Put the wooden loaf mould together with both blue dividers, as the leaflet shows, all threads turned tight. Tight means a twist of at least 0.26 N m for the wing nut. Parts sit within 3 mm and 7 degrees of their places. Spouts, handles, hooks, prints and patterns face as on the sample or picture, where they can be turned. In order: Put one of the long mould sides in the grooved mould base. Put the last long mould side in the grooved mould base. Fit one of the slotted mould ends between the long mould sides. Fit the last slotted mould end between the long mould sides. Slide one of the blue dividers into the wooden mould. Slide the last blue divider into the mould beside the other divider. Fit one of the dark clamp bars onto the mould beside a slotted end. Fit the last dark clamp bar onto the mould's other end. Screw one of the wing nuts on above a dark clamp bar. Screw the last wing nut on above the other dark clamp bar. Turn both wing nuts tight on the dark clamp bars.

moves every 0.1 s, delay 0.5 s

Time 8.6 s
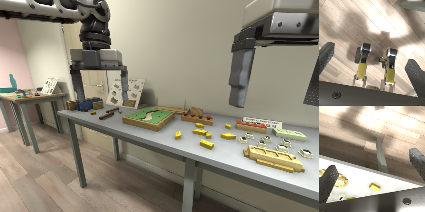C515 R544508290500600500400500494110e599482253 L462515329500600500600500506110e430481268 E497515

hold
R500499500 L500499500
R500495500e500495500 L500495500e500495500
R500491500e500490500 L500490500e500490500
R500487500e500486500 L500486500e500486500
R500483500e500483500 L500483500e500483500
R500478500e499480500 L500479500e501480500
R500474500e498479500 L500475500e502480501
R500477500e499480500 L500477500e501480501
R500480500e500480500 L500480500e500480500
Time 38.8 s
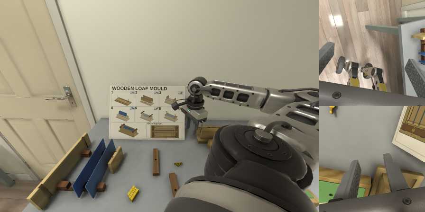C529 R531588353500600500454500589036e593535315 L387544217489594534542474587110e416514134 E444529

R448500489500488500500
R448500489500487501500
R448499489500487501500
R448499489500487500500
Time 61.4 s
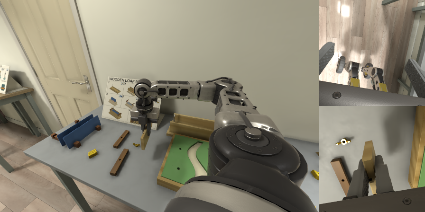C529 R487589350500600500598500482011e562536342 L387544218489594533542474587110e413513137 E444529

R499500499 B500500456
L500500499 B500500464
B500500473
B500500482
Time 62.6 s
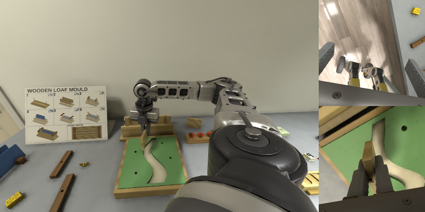C529 R486589350500600500598500482011e558536344 L387544217489594533542474587110e416513134 E444529

E571515
E578517
E563513
hold
hold
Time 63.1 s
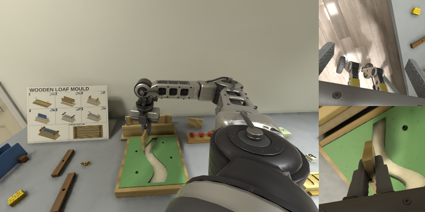C529 R491589350500600500597500478011e563536341 L387544222490594533546474585110e412513138 E446529

hold
hold
hold
hold
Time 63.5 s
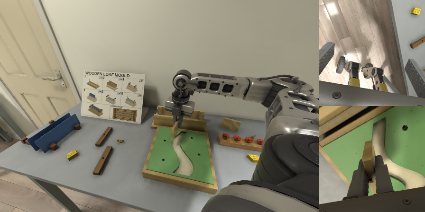C533 R530587348500600500586500448011e595534317 L391543259501594535570474567110e389512171 E465533

hold
R501494501
R503489502500499500500
R511487508500498500500
R520487515500496500500
R530490522500494500500
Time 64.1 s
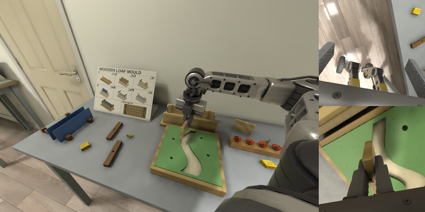C533 R533587348500600500585500447011e597534316 L392543261502594535571474566110e388512173 E466533

R537494527500493500500
R541496530500492500500
R541495530500492500500
R540495530500492500500
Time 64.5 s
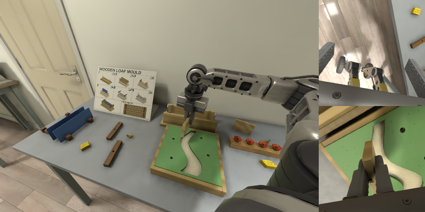C533 R536583350500600500586500449011e599533314 L392543261502594535571474566110e388512173 E466533

R539496529501492500500
R533498524501493499500
R525499518500495499500
R514502511
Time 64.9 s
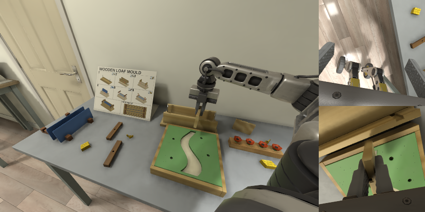C533 R555580364500600499592500460011e602533310 L392543261502594535571474566110e388512173 E466533

R506505505501499500500
hold
hold
hold
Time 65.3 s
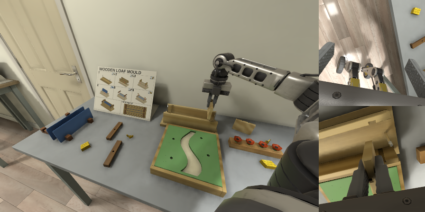C533 R569579375500600499595500469011e601533311 L392543261502594535571474566110e388512173 E466533

hold
R499505502
R499509503500499500500
R499510503
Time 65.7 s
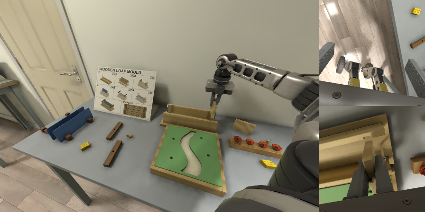C533 R571580376500600500595500470011e602533311 L392543261502594535571474566110e388512173 E466533

R499508502
R500508500
R500510500
R500515500
